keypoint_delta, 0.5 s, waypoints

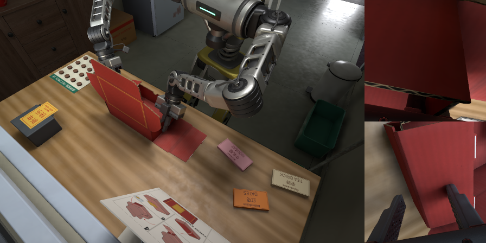R -262 603 640, 22 88 -42, 73 -43 -54, 56. L -69 679 490, -30 86 -41, 80 0 -60, 2. Base. Camera 699, 1 79 61, 100 -1 0

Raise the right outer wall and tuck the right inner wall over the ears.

R556541477416484513415534515 L499513497496498500503498495
